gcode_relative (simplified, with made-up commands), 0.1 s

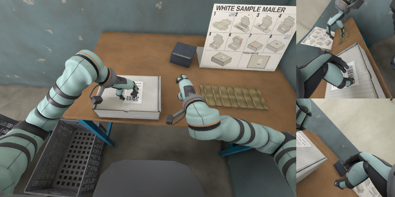R 436 -108 937, 53 4 -84, 84 5 54, 44, tips 13 11 105, 17 67 106, 4 68 105. L 410 92 913, -1 5 -100, -40 92 5, 27, tips 13 -20 104, 18 -62 105, 3 -58 105. Base. Head 2 50. Camera 143 2 1335, 52 2 -85, 3 -100 0

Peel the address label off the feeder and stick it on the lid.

T2 G91 G1 X5.6 Y18.1 Z3.5 A-1.1 B-0.6 C0.0 S39.1
